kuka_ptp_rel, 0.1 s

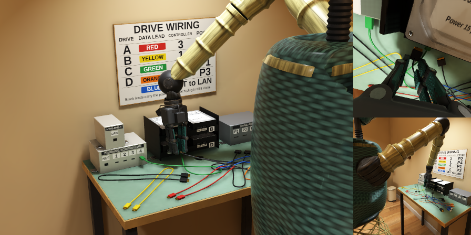R joints 126 11 34 101 -40 -50 50, 698 -20 69, -16 1 -99, -4 -100 0, 23. Torso joints 596. Base. Camera -494 692 619, 82 -49 -30, -52 -85 -3

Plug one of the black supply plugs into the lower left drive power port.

PTP_REL {A1 -0.23, A2 -0.19, A3 -0.07, A4 -0.41, A5 0.33, A6 0.10, A7 0.39}
GRIP(13.6)
